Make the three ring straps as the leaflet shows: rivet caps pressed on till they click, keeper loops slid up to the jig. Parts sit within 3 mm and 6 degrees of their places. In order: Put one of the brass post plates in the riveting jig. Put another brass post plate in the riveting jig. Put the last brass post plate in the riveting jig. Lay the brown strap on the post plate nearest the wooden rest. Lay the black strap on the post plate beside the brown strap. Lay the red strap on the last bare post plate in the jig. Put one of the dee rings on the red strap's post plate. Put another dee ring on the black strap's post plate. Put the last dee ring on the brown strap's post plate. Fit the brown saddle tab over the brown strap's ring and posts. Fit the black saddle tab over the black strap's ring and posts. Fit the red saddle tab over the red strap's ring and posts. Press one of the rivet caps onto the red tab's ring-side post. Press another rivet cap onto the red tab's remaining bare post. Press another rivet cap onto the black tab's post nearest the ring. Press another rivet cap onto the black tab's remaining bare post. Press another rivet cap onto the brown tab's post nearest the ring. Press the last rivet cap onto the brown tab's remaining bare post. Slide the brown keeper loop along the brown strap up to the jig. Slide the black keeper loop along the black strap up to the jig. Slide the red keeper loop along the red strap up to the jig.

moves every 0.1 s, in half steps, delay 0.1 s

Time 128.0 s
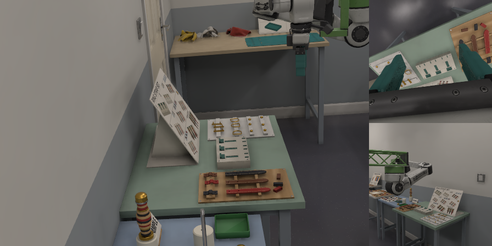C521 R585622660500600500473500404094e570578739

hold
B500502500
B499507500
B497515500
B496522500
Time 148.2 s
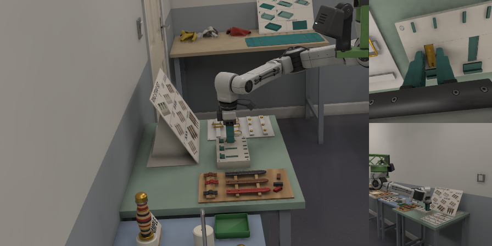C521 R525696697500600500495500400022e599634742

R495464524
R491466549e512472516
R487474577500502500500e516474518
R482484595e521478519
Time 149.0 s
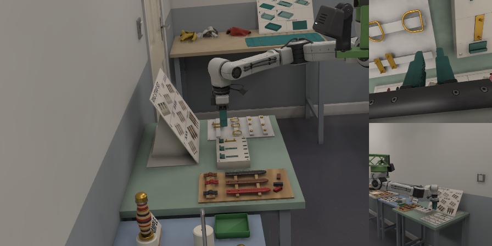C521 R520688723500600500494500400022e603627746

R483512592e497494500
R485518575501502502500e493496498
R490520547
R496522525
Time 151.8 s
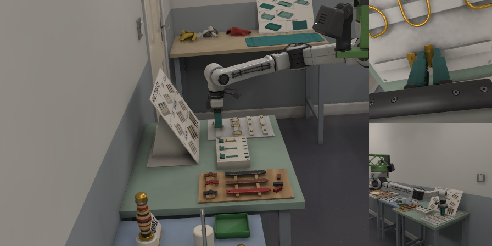C521 R517700745500600500492500400013e602631745

R508452442
R512458415500498500500
R514474398
R515486388499498498500e490500493
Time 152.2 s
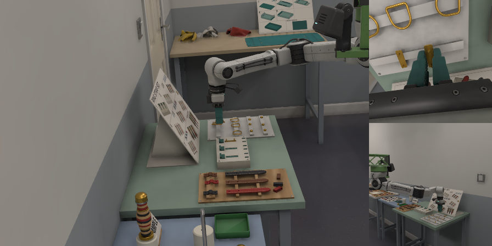C521 R518691734500600500492500400013e603627746

R515492385499498498500e482498489
R516496387
R516500387500498500500
R515500388500498500500
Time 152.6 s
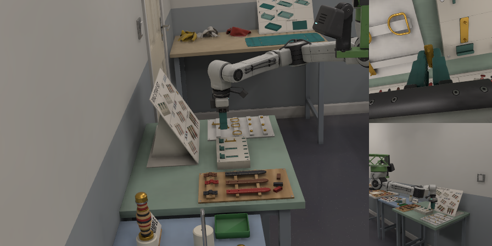C521 R521689711500600500493500400013e600628744

R515500388500496500500e463508470
R514506398e466508470
R512512415e469510471
R508518442
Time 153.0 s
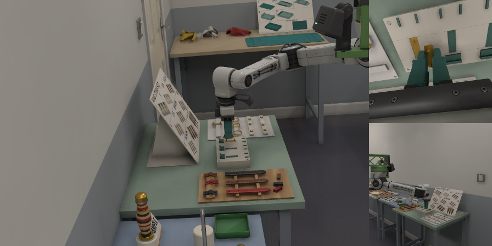C521 R523690688500600500496500400013e593630738

R504518468
R503512488
R500504497
hold
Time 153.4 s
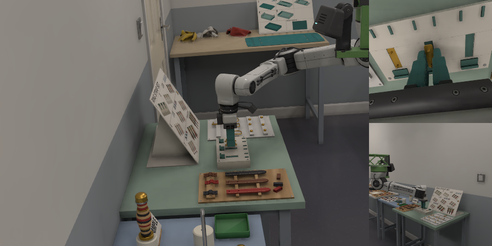C521 R524693680500600500495500400013e590633735

hold
hold
R500508500
R500518500
R500518500
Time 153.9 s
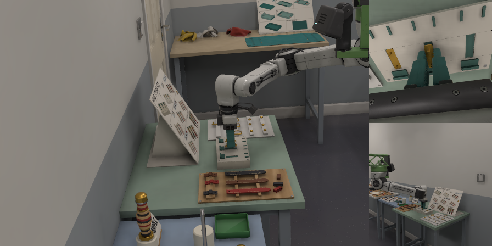C521 R524694680500600500495500400013e590633735

R500514500
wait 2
R500500500
R500498500
R500500500
R502502499
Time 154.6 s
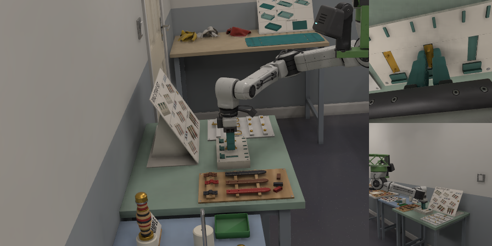C521 R524696680500600500495500400013e590635735

hold
hold
R503500500
R503498500
R500500500
R500502500
hold
hold
R500502500500500500509
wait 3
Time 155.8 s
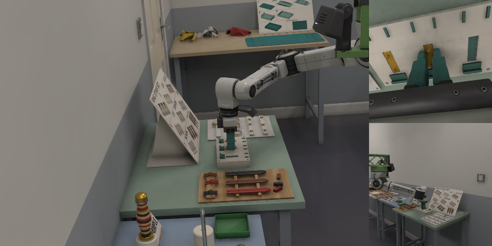C521 R524696680500600500496500400013e590635735

hold
hold
hold
hold
R500488500
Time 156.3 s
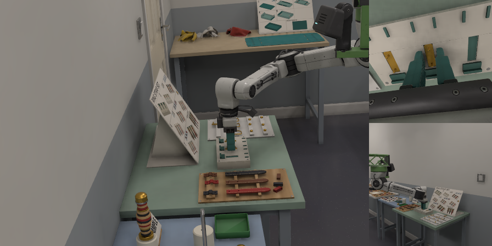C521 R524696680500600500495500400022e590635735

R501474504
R497464527
R493464555e518472524
R489474583500502500500e528474532
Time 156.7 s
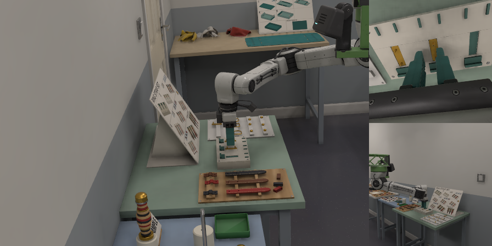C521 R524691683500600500496500400022e591633736

R486484599500504500500e530480530
R485494608499504498500e533490528
R484496611500504500500e530490525
R484498611500504500500e524492520
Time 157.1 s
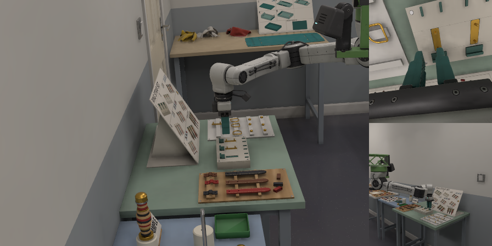C521 R521688704500600499493499400022e597629742

R484498611500504500500e519490516
R486500609500504500500e518486514
R485500612501504502500
R484502611501504502500
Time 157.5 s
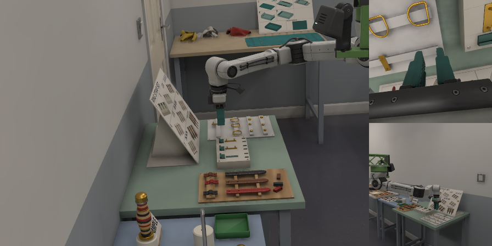C521 R518688727501600499490499400022e602627746

R485504608501504502500
R488512595
R489518580502502499500
R492522550502502499500e486500491
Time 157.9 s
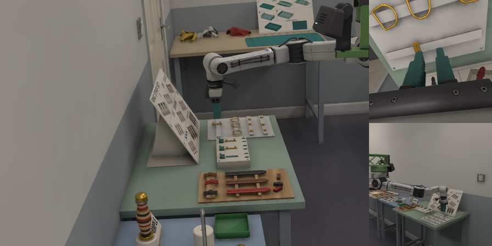C521 R516690749500600499488499401022e602626746

R496522525
hold
R500504503
R500500500
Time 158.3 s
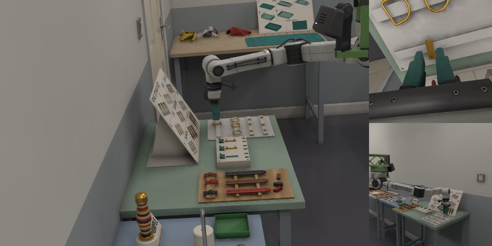C521 R515694754500600500487500401022e600627744

hold
hold
R500508497
R500518500
R500526500
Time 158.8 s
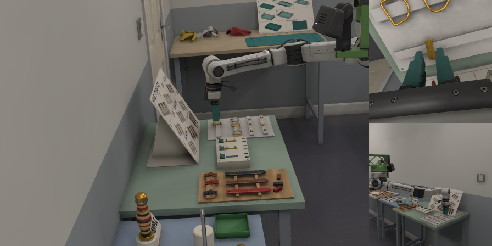C521 R515695754500600500487500401022e600627744

R500528500
R500522497
R500514500
R500506500
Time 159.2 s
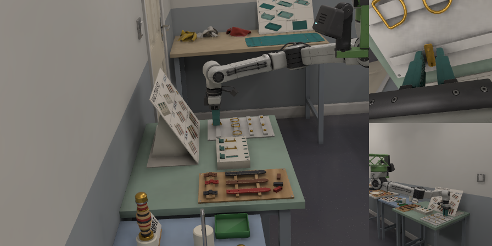C521 R515700754500600500487500401022e600630743

hold
hold
R500502500500500500489
hold
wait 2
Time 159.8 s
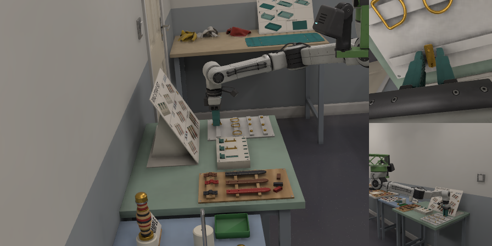C521 R515700754500600500487500401019e599631743

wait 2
R502494499
R500482497
R503464480
R505454452e515474514
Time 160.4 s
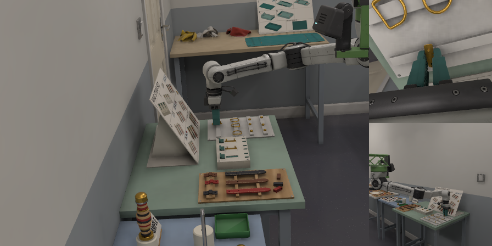C521 R515699754500600500487500401014e600630743

R508456422500498500500
R511466403500496500500
R513480389
R512488385e494504495
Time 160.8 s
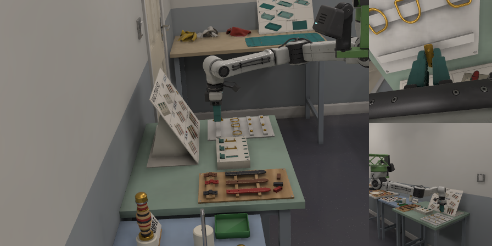C521 R516691739500600500489500401014e602627746

R511494383499496498500e485502489
R512496385e479502485
R515498385500496500500e477508482
R514500383498496501500e475510479
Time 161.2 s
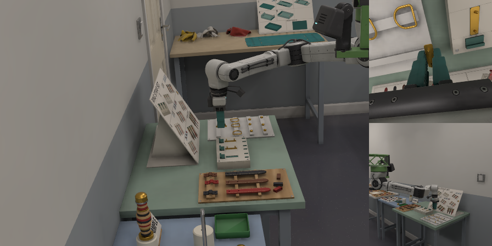C521 R518689715500600500491500400014e599628744

R512500385
R512500385499496498500
R512498385
R512500385500496500500e457508457
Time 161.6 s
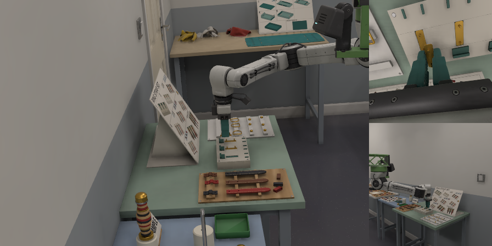C521 R521689691500600500493500400014e593630738

R513504392e459506458
R511510403e461508457
R507514425e470512462
R504518455500498500500e481510474
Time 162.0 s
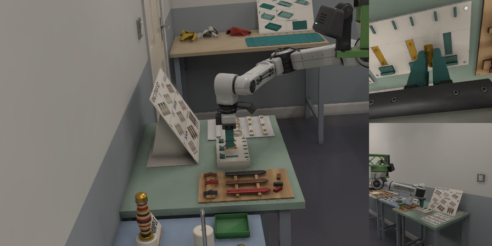C521 R523690669500600500495500400014e584632729

R502514479
R502508493
hold
R500500500
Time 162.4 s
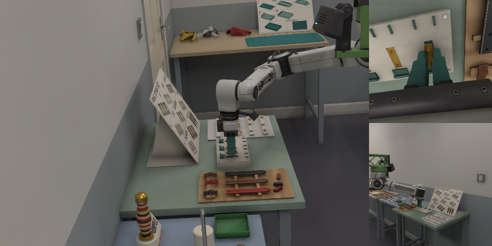C521 R523693662500600501496501400014e581633726

hold
R500500500
R500508500
R500518500
R500518500
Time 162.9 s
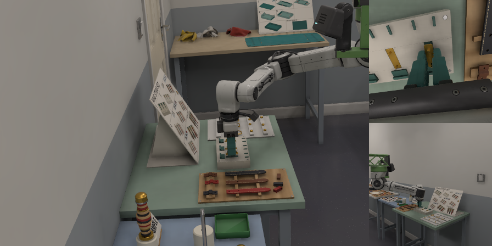C521 R523694662500600500496500400014e581634726

R500512500
R500506500
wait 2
R500500500
R500498500
hold
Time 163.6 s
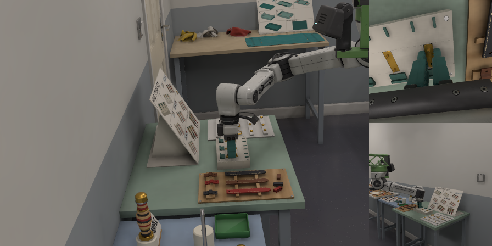C521 R523696662500600500496500400014e581635725

R500502500
hold
hold
R500502500500500500509
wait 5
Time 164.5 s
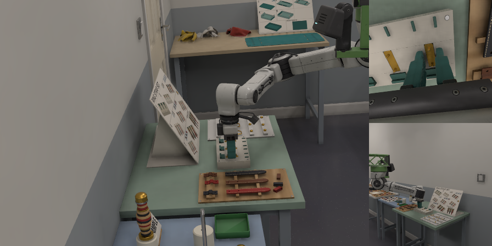C521 R523696662500600500496500400022e581635725

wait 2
R500490497498500501511
R499478496
R500466483500500500500
R498464464
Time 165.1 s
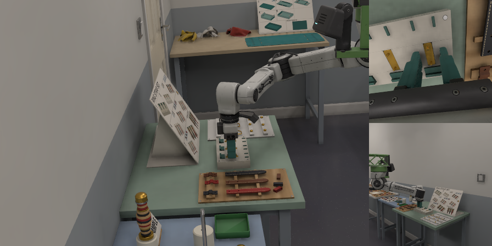C521 R523695662499600500496500400033e581635726

R497472435e465484459
R496482414e458490442
R495492402e455494431
R494498400e457500425
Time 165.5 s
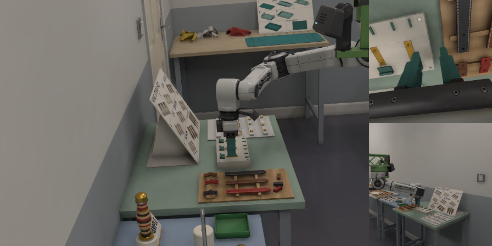C521 R522689650500600500496500400033e575632718

R494502400e462500424
R496508404e467502425
R498518420e476508433
R498526437e485512446
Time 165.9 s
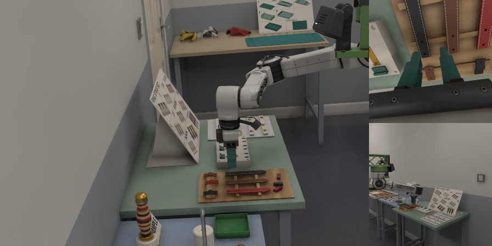C521 R521689629500600500496500400033e566632702

R497526462
R500522483
R499512496
hold
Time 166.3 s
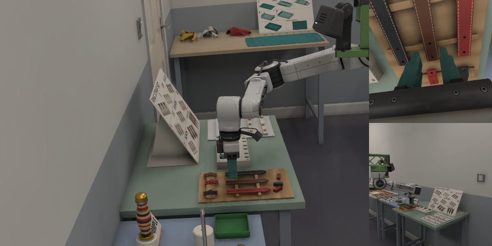C521 R520695620500600500496500400033e564634694

R500500500
hold
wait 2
R500512500
R500524500
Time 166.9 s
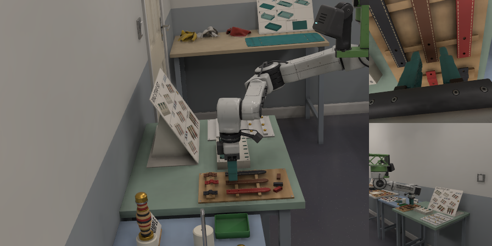C521 R520695620500600500496500400033e564635694

R500526500
R500518500
R500510500
hold
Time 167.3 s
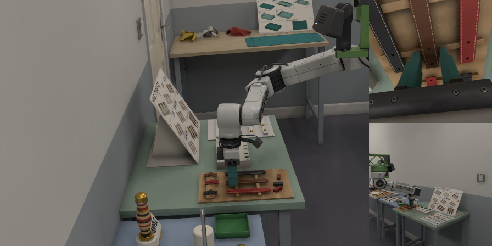C521 R520700620500600500496500400033e565637693

hold
hold
R500498500500500500488
hold
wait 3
